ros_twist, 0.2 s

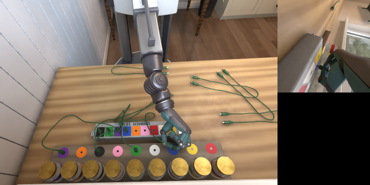R 831 215 51, 87 -18 -46, 20 98 1, 0, tips 17 37 103, 19 59 104, 7 33 70, -8 29 64, -17 31 56. Base. Camera 964 145 582, -55 -11 -83, -13 99 -5

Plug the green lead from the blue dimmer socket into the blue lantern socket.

twist: {linear: {x: -0.007, y: 0.005, z: -0.010}, angular: {x: 0.00, y: 0.00, z: 0.00}}
gripper: {position: 0.001}
thumb: {thumb_x: 0.007, thumb_y: 0.020, thumb_z: -0.010}
index: {index_x: 0.005, index_y: -0.015, index_z: -0.015}
middle: {middle_x: 0.000, middle_y: 0.000, middle_z: 0.000}
ring: {ring_x: 0.000, ring_y: 0.000, ring_z: 0.000}
little: {little_x: 0.000, little_y: 0.000, little_z: 0.000}
cmd_vel: {linear: {x: 0.000, y: 0.000}, angular: {z: 0.00}}
